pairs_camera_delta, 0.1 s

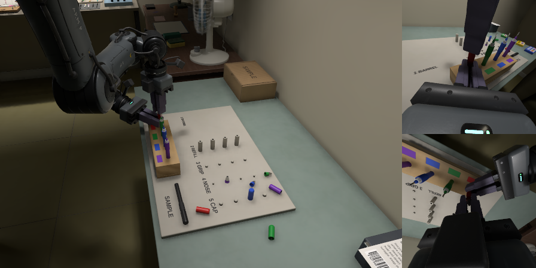R -136 -83 942, -1 80 60, -75 -40 52, 13. L -144 -43 977, 89 40 -20, -41 54 -73, 11. Base. Camera 1409, 0 -80 -60

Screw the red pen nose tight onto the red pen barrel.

R: position x=+0 y=+0 z=+0 rotation rx=-0.1 ry=+0.0 rz=-0.1 grip=+15 | L: position x=+0 y=+0 z=+0 rotation rx=+0.0 ry=+0.0 rz=+0.1 grip=-11 | base forward=+0 left=+0 turn_left=+0.0
